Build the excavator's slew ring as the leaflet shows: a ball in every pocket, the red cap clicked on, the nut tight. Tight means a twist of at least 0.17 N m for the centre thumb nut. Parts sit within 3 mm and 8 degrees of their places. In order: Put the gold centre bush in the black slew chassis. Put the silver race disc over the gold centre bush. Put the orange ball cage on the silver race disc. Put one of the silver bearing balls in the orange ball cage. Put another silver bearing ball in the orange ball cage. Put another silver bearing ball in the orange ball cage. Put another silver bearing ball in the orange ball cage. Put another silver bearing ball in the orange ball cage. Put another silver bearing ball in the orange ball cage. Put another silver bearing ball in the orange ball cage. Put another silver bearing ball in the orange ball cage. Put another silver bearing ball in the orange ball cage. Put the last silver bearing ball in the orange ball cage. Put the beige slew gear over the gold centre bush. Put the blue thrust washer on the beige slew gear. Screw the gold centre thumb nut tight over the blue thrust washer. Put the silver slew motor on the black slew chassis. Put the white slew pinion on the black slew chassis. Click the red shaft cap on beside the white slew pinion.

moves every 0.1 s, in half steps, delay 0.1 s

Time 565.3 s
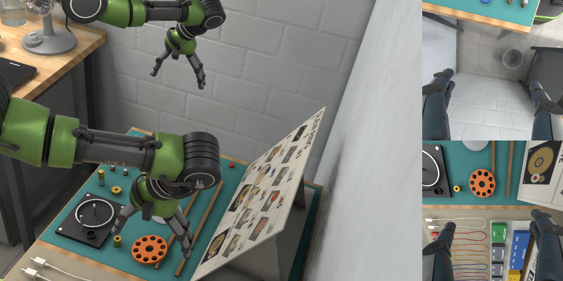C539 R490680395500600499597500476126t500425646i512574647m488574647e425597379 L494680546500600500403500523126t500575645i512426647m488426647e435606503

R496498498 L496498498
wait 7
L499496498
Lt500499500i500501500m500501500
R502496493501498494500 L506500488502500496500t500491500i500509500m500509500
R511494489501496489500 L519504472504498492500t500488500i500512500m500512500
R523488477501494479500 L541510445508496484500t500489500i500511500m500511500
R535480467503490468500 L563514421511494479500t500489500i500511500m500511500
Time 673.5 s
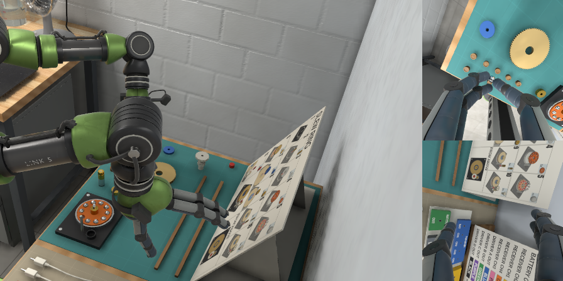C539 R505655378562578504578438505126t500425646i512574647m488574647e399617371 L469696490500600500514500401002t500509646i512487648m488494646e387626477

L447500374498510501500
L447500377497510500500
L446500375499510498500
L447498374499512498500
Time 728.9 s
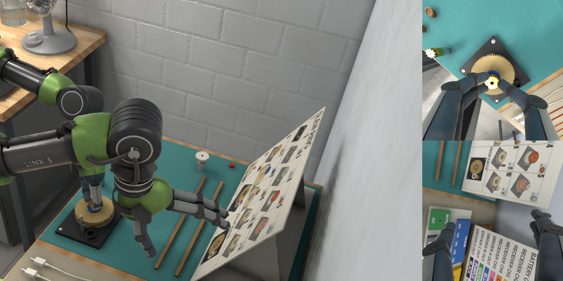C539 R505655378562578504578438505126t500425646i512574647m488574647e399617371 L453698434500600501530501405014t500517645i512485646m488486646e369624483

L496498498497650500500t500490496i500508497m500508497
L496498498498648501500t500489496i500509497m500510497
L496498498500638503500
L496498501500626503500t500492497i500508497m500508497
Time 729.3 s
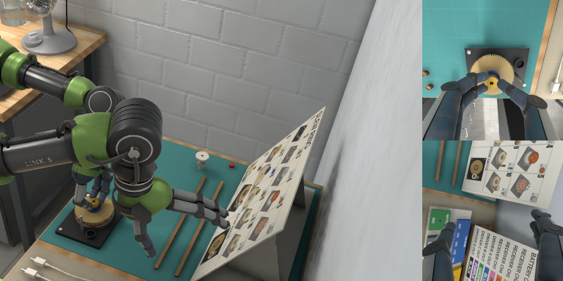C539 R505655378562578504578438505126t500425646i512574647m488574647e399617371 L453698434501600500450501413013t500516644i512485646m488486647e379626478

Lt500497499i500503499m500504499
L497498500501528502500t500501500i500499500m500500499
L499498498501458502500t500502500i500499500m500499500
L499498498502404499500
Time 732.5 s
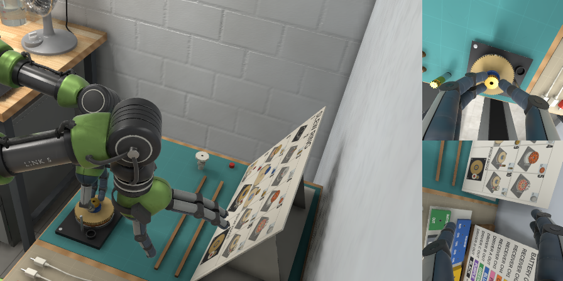C539 R504655378562578504578438505126t500425646i512574647m488574647e399617371 L453698434499600501497501400018t500519645i512483646m488483647e376625479

L499498498498368497500
L500498500499384496500t500502501i500504500m500499500
L502498499499412496500m500499500
L502498499499440496500i500505500
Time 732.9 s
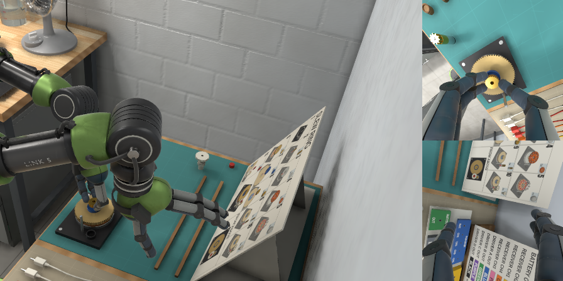C539 R504655378562578504578438505126t500425646i512574647m488574647e399617371 L453698434499600501564501424018t500519645i512484647m488484646e367624484

L500498497499468498500t500497499i500501499m500502499
Lt500492497i500505497m500506498
Lt500488495i500508496m500510497
Lt500489496i500509497m500510497
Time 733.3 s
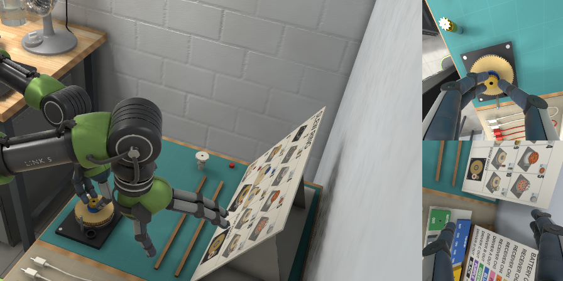C539 R505655379562578504578438505126t500425646i512574647m488574647e399617371 L454698434500600500578500438015t500517644i512485646m488483646e367624486

Li500509497m500510497
Lt500491497
L496498501500518500500t500492497
L494498499500552500500
L494498499500586500500t500493497m500509497
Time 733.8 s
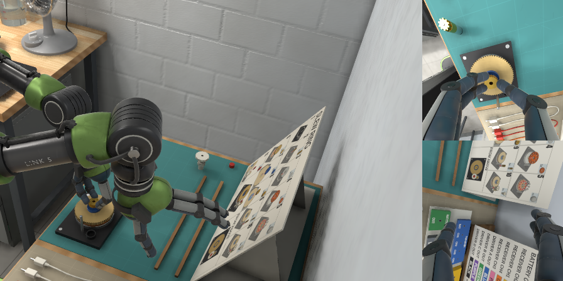C539 R505655378562578504578438505126t500425646i512574647m488574647e399617371 L454698434500600500576500435013t500516644i512486646m488484646e367624486

L493500498499616498500t500494498i500506498m500506498
L495498496499632498500i500505498m500505498
L495498496497646500500t500492498
L496498498497650500500t500491497i500507497m500505498
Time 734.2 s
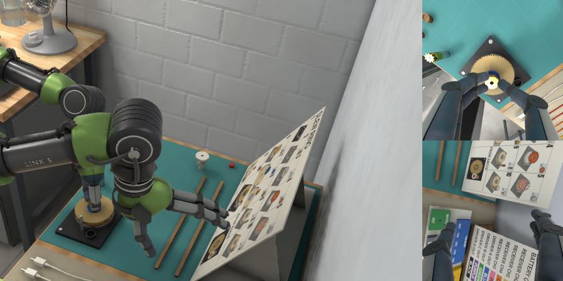C539 R505655378562578504578438505126t500425646i512574647m488574647e399617371 L453698434500600501523501403014t500517644i512486646m488486646e369624483

L496498498498650501500t500490497i500509497m500506498
L494498499498644501500t500490496m500507497
L496498501500636503500
L496496501500610503500t500495498i500506498m500505498
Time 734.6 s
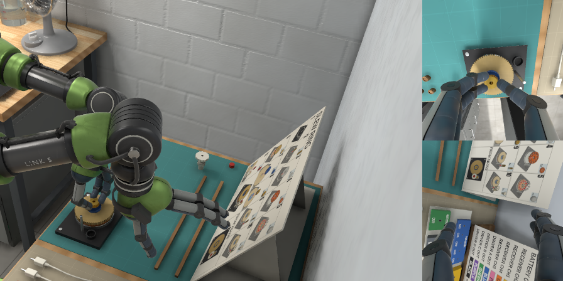C539 R505655378562578504578438505126t500425646i512574647m488574647e399617371 L453698434501600500443500418013t500515644i512485646m488485646e381626478

L497496500500562503500t500499500i500501500m500501500
L497498500501500502500t500502500i500499500m500499500
L499498498500434500500
L499498498502386499500
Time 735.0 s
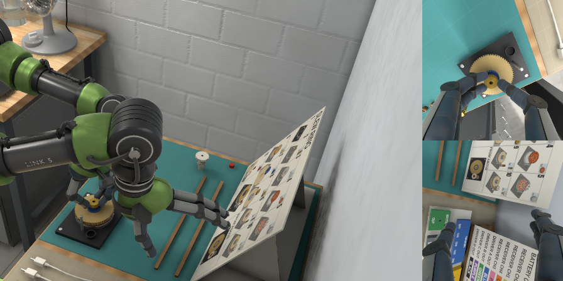C539 R505655378562578504578438505126t500425646i512574647m488574647e399617371 L453698434500600500421500439017t500517644i512484647m488483646e387626475

L499498498500358500500
L499498498500348500500
L500500500499344498500
L500498500499348498500i500501499
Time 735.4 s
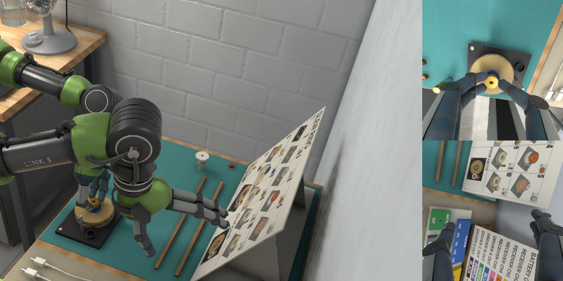C539 R504655378562578504578438505126t500425646i512574647m488574647e398617371 L453698434500600501485501401017t500518644i512483647m488483646e377626479

L500498500498360497500t500499500
L502496499498374497500
L502496499499398496500t500502501i500499501m500503501
L502496499499426496500
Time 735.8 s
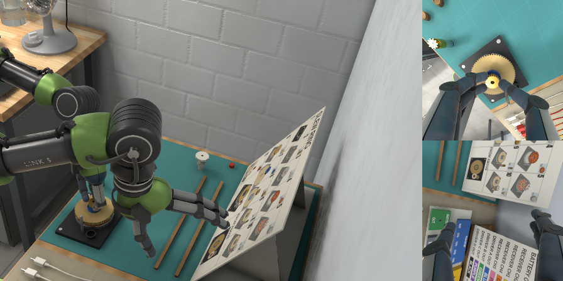C539 R504655378562578504578438505126t500425646i512574647m488574647e399617371 L453698434498600501558502419018t500519645i512484646m488484646e368624484

L502498499499472496500m500504501
L499500498499526498500m500505500
L497500500499572498500t500496499i500504499m500504499
L499500498499608498500t500491497i500508497m500507497
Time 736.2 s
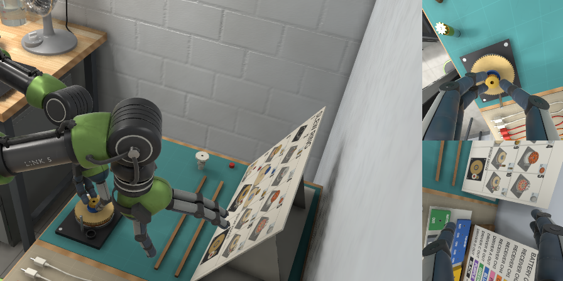C539 R505655378562578504578438505126t500425646i512574647m488574647e399617371 L453698434499600500568501427018t500520645i512483647m488487647e366624486

L498498497499630498500t500487495i500510496m500509495
L499498496499644498500
L498496497497652500500i500509497m500508497
L498496497496652501500
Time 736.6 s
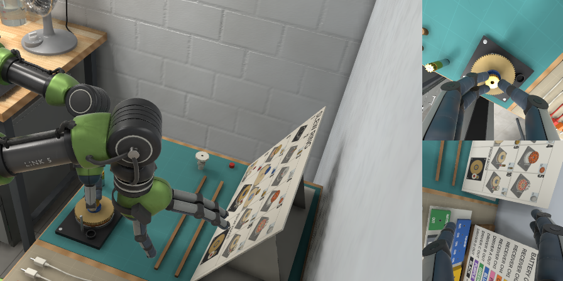C539 R505655378562578504578438505126t500425646i512574647m488574647e399617371 L453699434501600501505501400013t500517644i512485646m488489646e371625481

L499496498497648502500t500490497
L498496497497638502500
L496496498500616503500t500494498i500506498m500506498
L498496497500568503500t500498499i500501499m500501499
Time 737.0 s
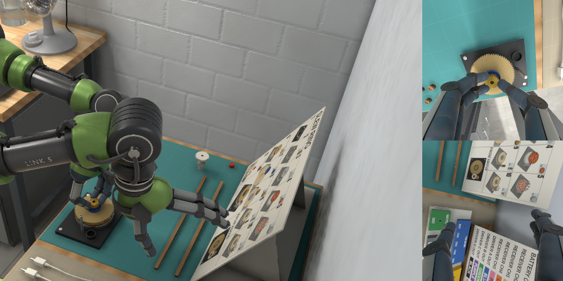C539 R505655379562578504578438505126t500425646i512574647m488574647e399617371 L453699434501600500431500428013t500516644i512485646m488488646e383626477

L498496497500510503500t500501500i500499500m500499500
L499496496498442501500t500501500
L499496496500392500500
L500498497500360500500
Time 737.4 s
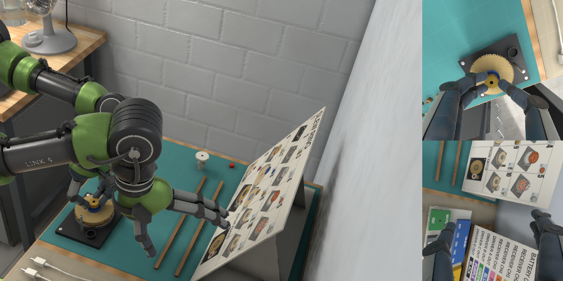C539 R505655378562578504578438505126t500425646i512574647m488574647e399617371 L453698434500600500429500429016t500518644i512483646m488485647e386626475

L499498498500348500500
L499498498499344498500m500504499
L499498498499348498500
L502498499498362497500t500500499m500504498
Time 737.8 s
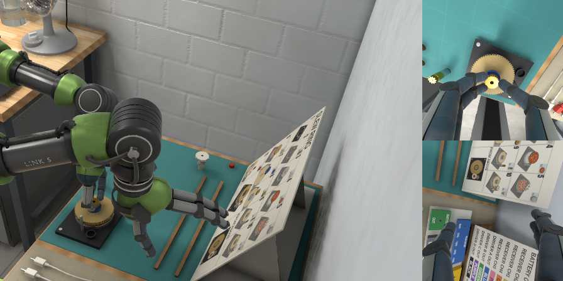C539 R504655378562578504578438505126t500425646i512574647m488574647e399617371 L453698434499600501506501400017t500518644i512483646m488485647e375625480

L502498499499376496500
L502496499499396496500t500498499i500502499m500503499
L500496497499424496500t500493498i500506498m500507498
L500496497498452497500t500490498i500508498m500508498
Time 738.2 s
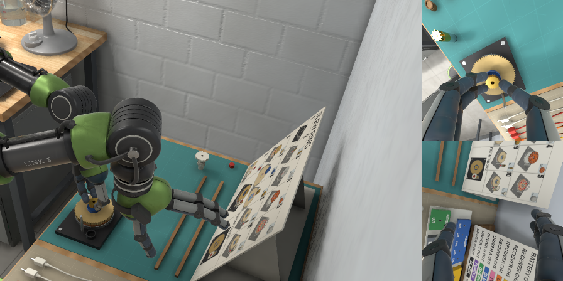C539 R504655378562578504578438505126t500425646i512574647m488574647e399617371 L453698434499600501568501426016t500519644i512484646m488486646e367624485

Lt500493499i500505499m500507498
L499498498499490498500t500495499
Li500505498m500508497
Li500506498
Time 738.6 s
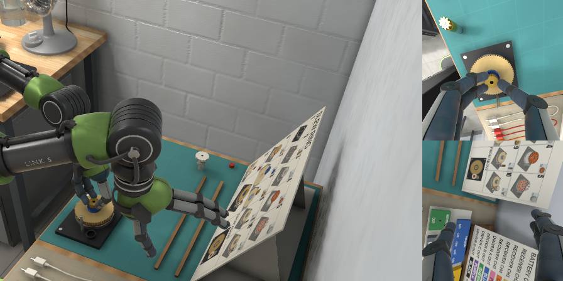C539 R505655378562578504578438505126t500425646i512574647m488574647e399617371 L453698434500600500578500437014t500517644i512485646m488486647e366623487

hold
L499500498500504500500t500494498i500507498m500509497
L497500500501530502500t500493497i500508497m500510496
L497500500501562502500t500491497m500511496
L497500500501596502500t500492497m500510496
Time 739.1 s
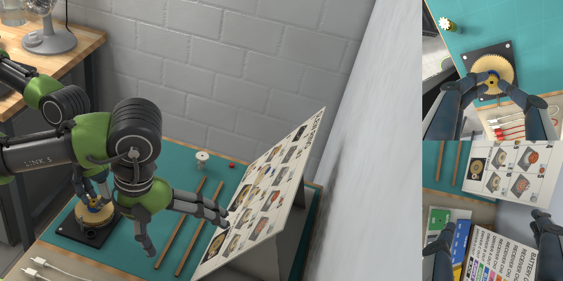C539 R505655378562578504578438505126t500425646i512574647m488574647e399617371 L453698434500600500576500435013t500517644i512485646m488487646e366623486

L497500500500618500500t500495498i500505498m500506498
L496500498499634498500t500493497i500506497m500507497
L496498498497646500500t500491497i500507497m500508497
L496498498498650501500i500508497
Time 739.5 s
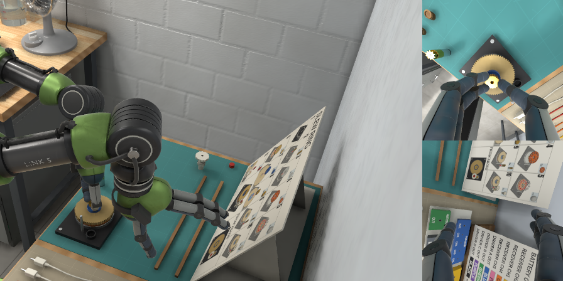C539 R505655378562578504578438505126t500425646i512574647m488574647e399617371 L453698434500600502527501404013t500517644i512485646m488487646e370624482

L497498500498650501500
L497498500500642503500
L497498500500634503500
L496498498500598503500t500496499i500504499m500504499
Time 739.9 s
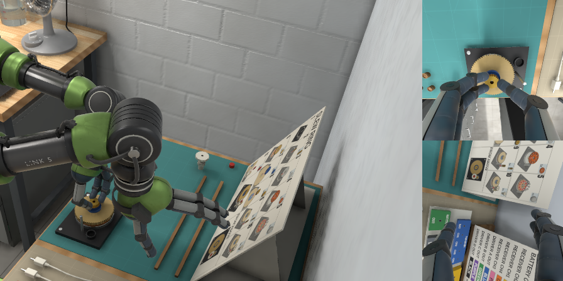C539 R505655378562578504578438505126t500425646i512574647m488574647e399617371 L453698434502600500447501415013t500516644i512485646m488487646e381626477

L496498498500548503500t500501500i500499500m500499500
L496498498501480502500
L499500498501418502500
L499500498500374500500
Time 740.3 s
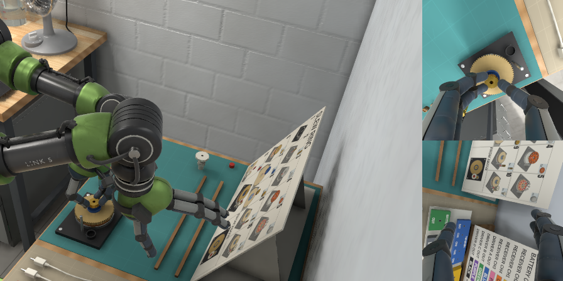C539 R505655378562578504578438505126t500425646i512574647m488574647e399617371 L453698434501600500420500440016t500517644i512483646m488485647e387626475

L499500498500354500500
L499498498500346500500
L500498500499344498500m500503499
L500498500499352498500m500504499
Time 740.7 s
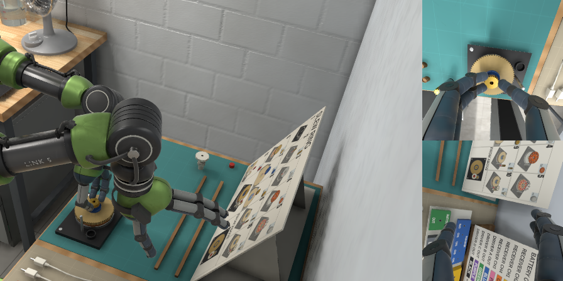C539 R504655378562578504578438505126t500425646i512574647m488574647e399617371 L453698434500600501481501402017t500518644i512484646m488484647e376625479

L499498498498366497500
L500498500498380497500t500502501i500499501m500502499
L499498498498406497500t500497499i500502499m500504498
L502498499499438496500t500491497i500506498m500507497
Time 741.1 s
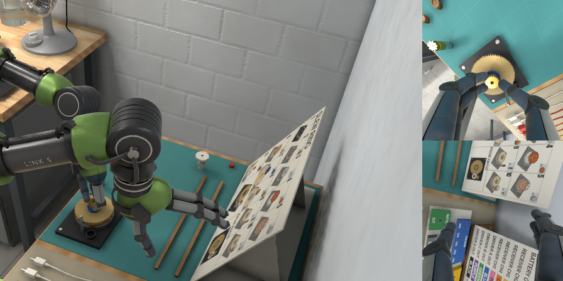C539 R504655378562578504578438505126t500425646i512574647m488574647e399617371 L453698434499600501556502417017t500519644i512484646m488485647e368624484

L499498498500490497500t500489496i500508497m500508497
L497498500502544499500t500494498i500505499m500506498
L496498498500588500500
L496498498500616500500
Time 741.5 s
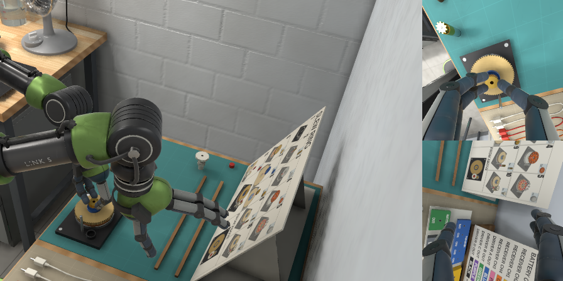C539 R505655378562578504578438505126t500425646i512574647m488574647e399617371 L453698434500600501570501428014t500517644i512485645m488486646e367624486

L496498498497634500500t500492497i500505498m500507498
L496498498497646500500t500491497i500506498
L496498498496650501500t500490497i500507498m500507498
L496498498498648501500
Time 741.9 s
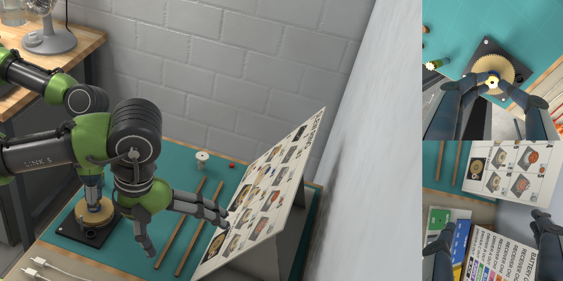C539 R505655378562578504578438505126t500425646i512574647m488574647e399617371 L453698434501600502508501400014t500517644i512485646m488487646e372625481

L497498500498642501500i500508497m500508497
L497498500500634503500i500509497
L497498500500602503500t500496499i500505499m500504499
L497498500500552503500t500500499i500500501m500501500
